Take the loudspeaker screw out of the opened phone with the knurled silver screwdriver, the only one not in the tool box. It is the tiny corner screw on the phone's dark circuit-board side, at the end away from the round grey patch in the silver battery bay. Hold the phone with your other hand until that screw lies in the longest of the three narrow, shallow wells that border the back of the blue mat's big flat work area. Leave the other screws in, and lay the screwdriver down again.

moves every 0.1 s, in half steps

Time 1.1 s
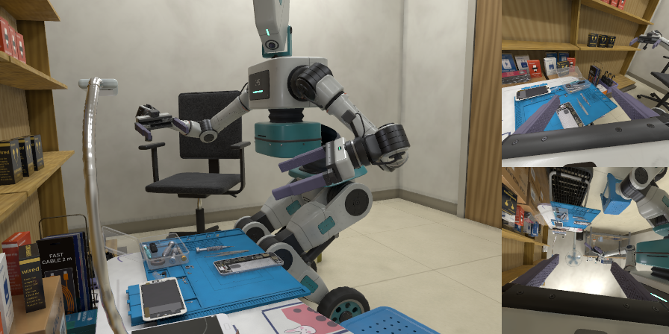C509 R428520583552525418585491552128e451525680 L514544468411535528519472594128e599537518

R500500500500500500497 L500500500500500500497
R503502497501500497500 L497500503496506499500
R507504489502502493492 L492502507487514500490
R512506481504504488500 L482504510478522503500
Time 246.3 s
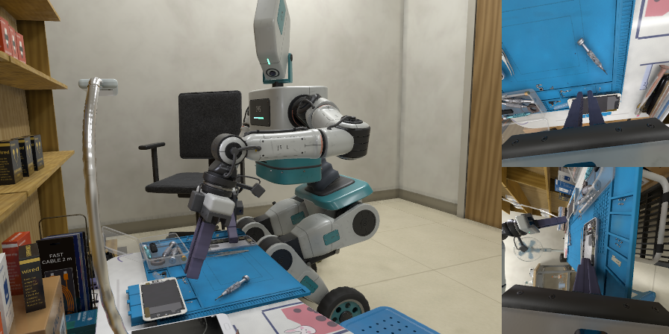C509 R485590496513534407495594534000e473569634 L466585430468594489535501406012e557520468

L509488514499500498509
L521476531499500498524
L528470552
R501502502 L530474570502500495536
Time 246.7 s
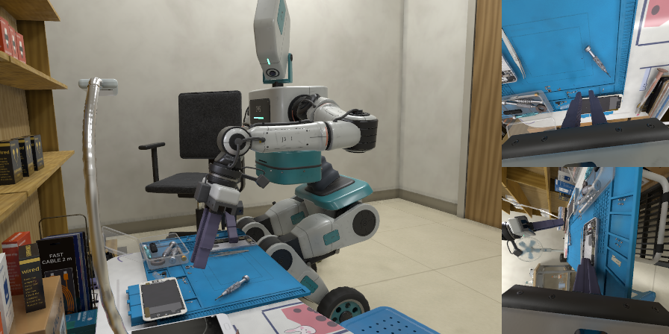C509 R485590496513534407495594534000e473569634 L470580437468594488535500406029e563516468

R499490504 L525484585504500492500
R498476511 L517494593505502490512
R496464525 L514500597506502487500
R493464542 L514498597506500487512
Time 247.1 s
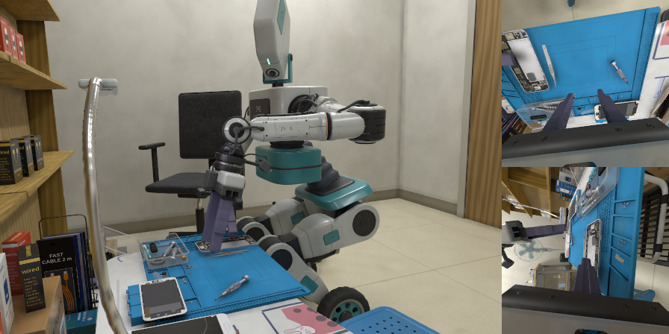C509 R485586499513535407495594535000e472569636 L474578456475596491535500406060e566512468

R491462560 L514498597506500487500
R490458571 L514498597506502487512
R490456575 L514500597506502487500
R491458577 L512502591504500488503
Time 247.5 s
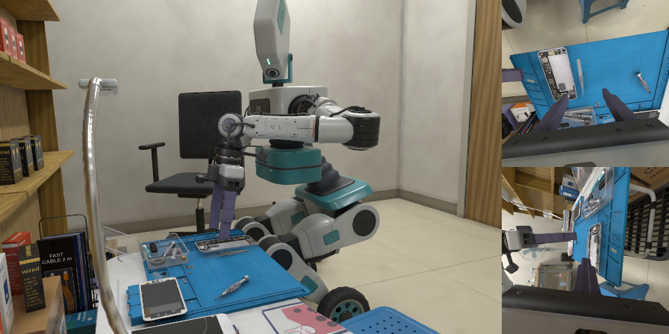C509 R483577514513535407495594535000e468570650 L478578478484599494534500406084e562516467

R490460575 L510512577503500490500e470524500
R492462568 L507522563e477518501
R493468553 L504526547e486518503
R495480535 L503528533e491516503
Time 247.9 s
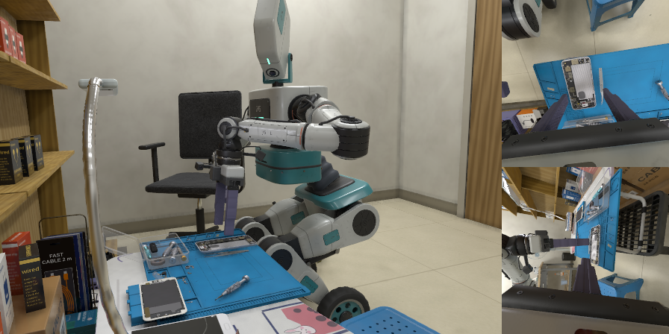C509 R481569529513535407495594535000e465568663 L479581492488599495534500406087e557521468

R498490518 L501516516502500499500e494508502
L500506506e498502501
Le502500499
hold
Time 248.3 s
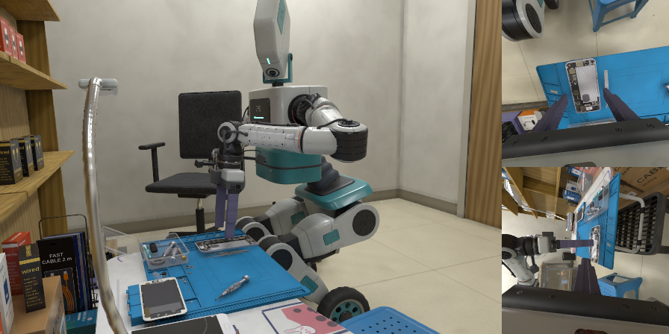C509 R481568531513535407495594535000e464567665 L479584494488599496534500406087e556522468

hold
hold
L500516500
L501532502
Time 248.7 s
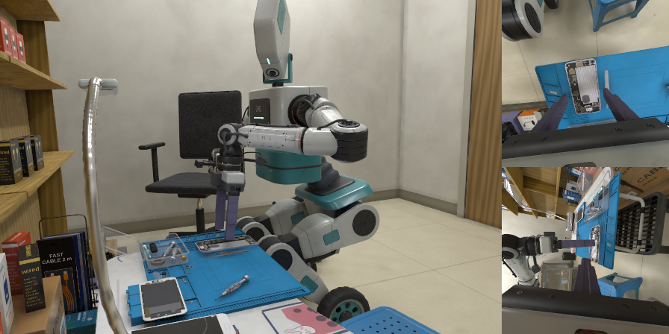C509 R481568531513535407495594535000e464567665 L479586494489599496534500406087e556522468

L501536502
L498530501500498500500
L499524498
L500518500
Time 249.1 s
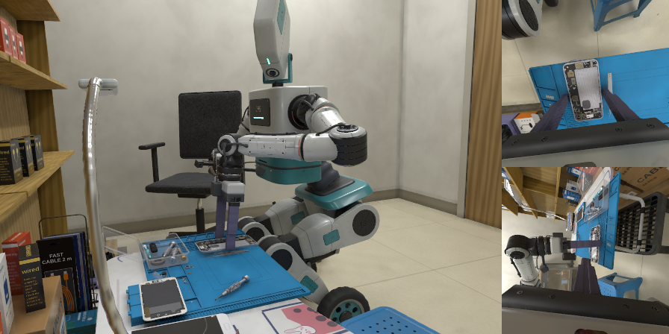C509 R481568531513535407495594535000e464567665 L479592494489599496535500406087e556524468

hold
L500502500
hold
L500500500500500500460
L500500500500500500460
L500500500500500500460
hold
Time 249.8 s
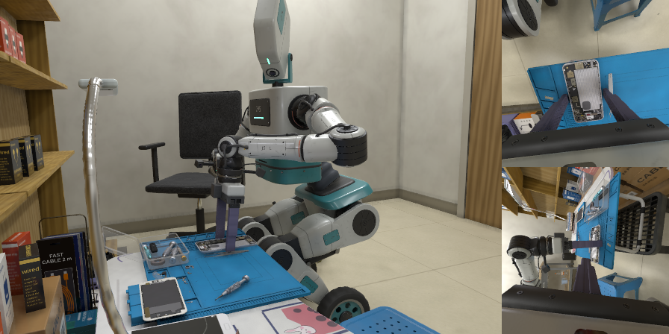C509 R481568531513535407495594535000e464567665 L479593494489599496535500406078e556525469

hold
L500500500500500500490
L500500500500500500490
L500500500500500500490
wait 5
L501486497
L501474497
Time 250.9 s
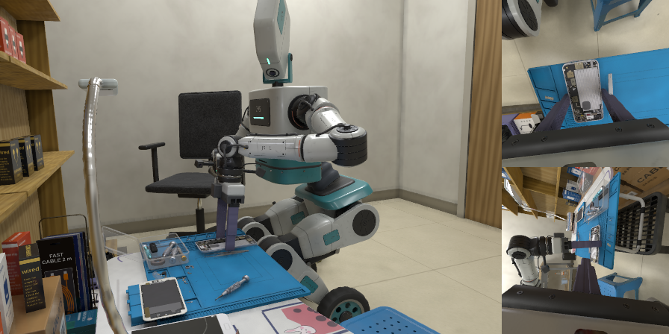C509 R481568531513535407495594535000e464567665 L479592494489599496535500406077e557524468

L501468497
L501472497
hold
L500496500
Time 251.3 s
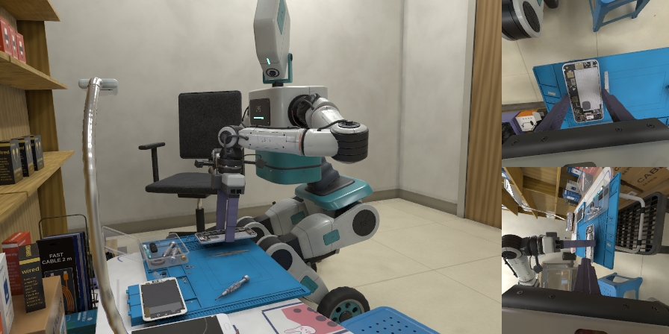C509 R481568531513535407495594535000e464567665 L479586494489599496535500406077e557523468

hold
hold
L507496483
L517494463500502500500
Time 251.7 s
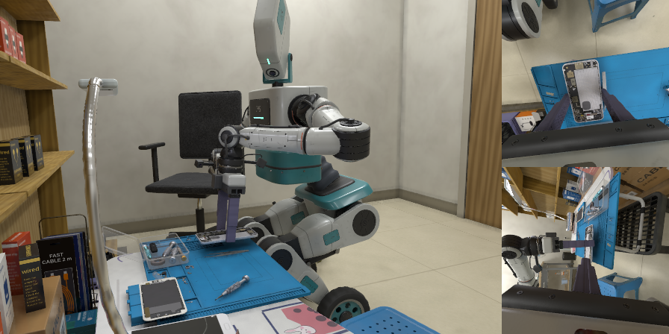C509 R481568531513535407495594535000e464567665 L481586491489599496535500406077e558522468

L525496445
L529500437
L532502434
L534502431
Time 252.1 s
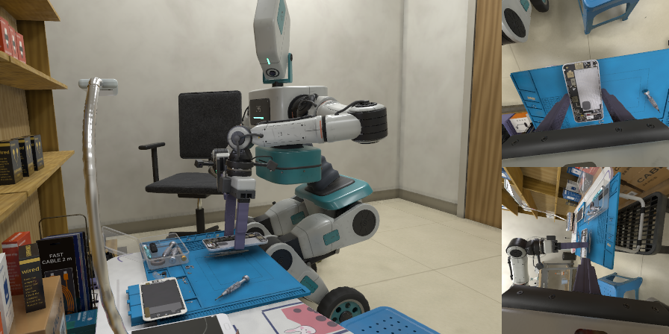C509 R481568531513535407495594535000e464567665 L487586477489599496534500406077e567512468

L535502429
L532502432
L527510444
L519518457
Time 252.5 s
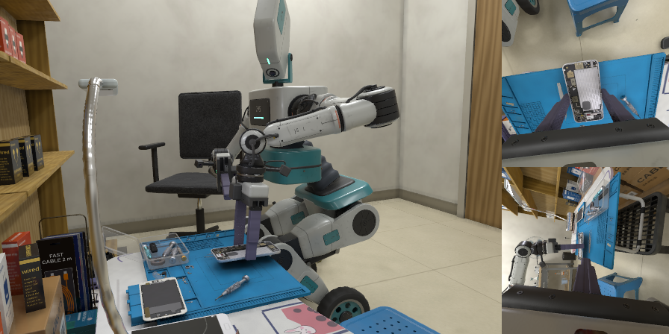C509 R481568531513535407495594535000e464567665 L494588464489599496534501406077e574503470

L512522475
L507524489
L502520495
L500514500
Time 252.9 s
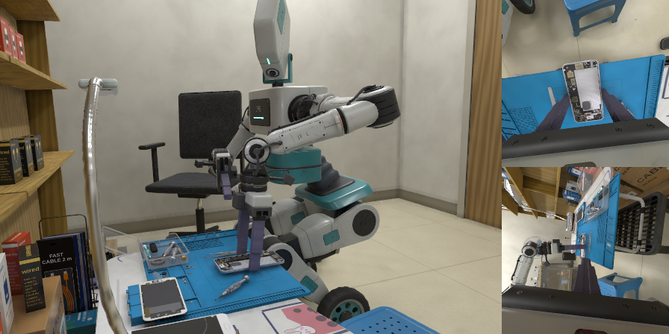C509 R481568531513535407495594535000e464567665 L495592461489599496534500406077e574503470

L499508503
hold
L500500500
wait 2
L500500500500500500510
hold
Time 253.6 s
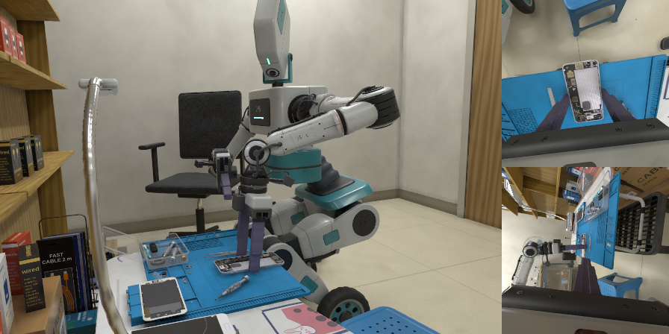C509 R481568531513535407495594535000e464567665 L495593461489599496534500406077e574503469

hold
hold
hold
hold
L500494500500500500465
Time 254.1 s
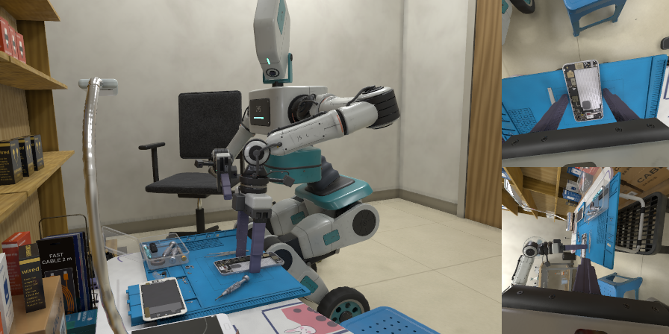C509 R481568531513535407495594535000e464567665 L495593462489599496534500406087e574503469

L500482500
L499468496
L501462491500500500510
L502464487
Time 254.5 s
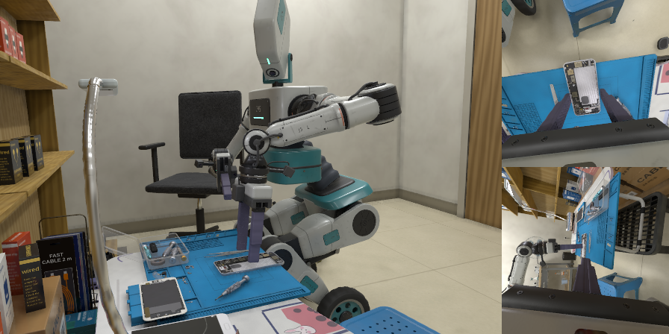C509 R481568531513535407495594535000e464567665 L495586460489599496534500406061e575501470

L501472485500500500515
L501484489
L501494496
hold
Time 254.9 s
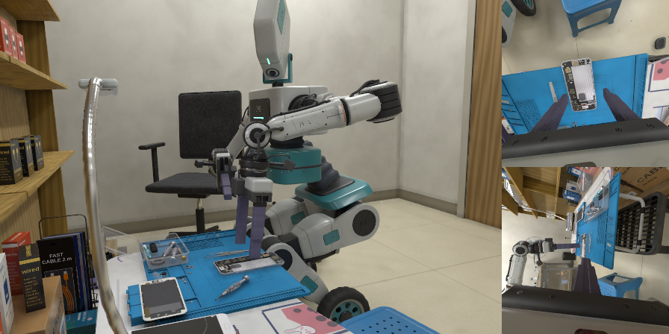C509 R481568531513535407495594535000e464567665 L495583458489599496534500406087e575500470

hold
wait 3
L496500489501492502493
L492500475499484503480
L488498460499476503500
